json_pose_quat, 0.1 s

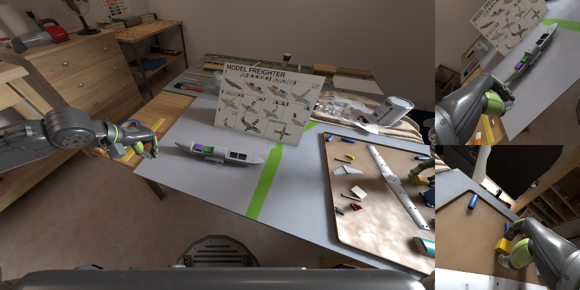R 357 -763 48, -1 0 -100, -37 -93 0, 42, tips 14 18 124, 23 75 125, 6 75 125, -10 40 66, -22 39 59. L 395 221 142, 0 -1 -100, -84 54 -1, 0, tips 15 -41 124, 24 -49 125, 6 -50 125, -10 -41 61, -21 -40 55. Base. Head 0 49. Camera 98 -1 535, 65 0 -76, 0 -100 0
{"right": {"position": [0.357, -0.763, 0.048], "rotation": [0.001, -0.982, 0.188, 0.004], "gripper": 0.042, "thumb": [0.014, 0.018, 0.124], "index": [0.023, 0.075, 0.125], "middle": [0.006, 0.075, 0.125], "ring": [-0.010, 0.040, 0.066], "little": [-0.022, 0.039, 0.059]}, "left": {"position": [0.395, 0.221, 0.142], "rotation": [0.001, 0.478, -0.878, 0.005], "gripper": 0.000, "thumb": [0.015, -0.041, 0.124], "index": [0.024, -0.049, 0.125], "middle": [0.006, -0.050, 0.125], "ring": [-0.010, -0.041, 0.061], "little": [-0.021, -0.040, 0.055]}, "base": [0.000, 0.000, 0.000], "head": [-0.001, 0.860]}

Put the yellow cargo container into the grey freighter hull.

{"right": {"gripper": 0.032, "thumb": [0.015, 0.024, 0.124], "index": [0.023, 0.070, 0.125], "middle": [0.006, 0.070, 0.125], "little": [-0.021, 0.039, 0.059]}, "left": {"rotation": [0.002, 0.478, -0.878, 0.006], "thumb": [0.015, -0.044, 0.123], "index": [0.023, -0.047, 0.124], "middle": [0.006, -0.048, 0.124], "ring": [-0.010, -0.042, 0.061]}}
